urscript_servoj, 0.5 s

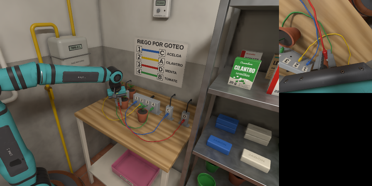R joints 11 -7 110 6 67 -68, 615 -86 116, 18 7 -98, -81 58 -11, 14. Camera 23 -747 654, 69 56 -46, 64 -77 2
servoj([0.1943, -0.1164, 1.9142, 0.1090, 1.1735, -1.1833])
rq_move(223)

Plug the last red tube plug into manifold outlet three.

servoj([0.1798, 0.0422, 1.7799, -0.1341, 1.0637, -0.4562])
rq_move(254)
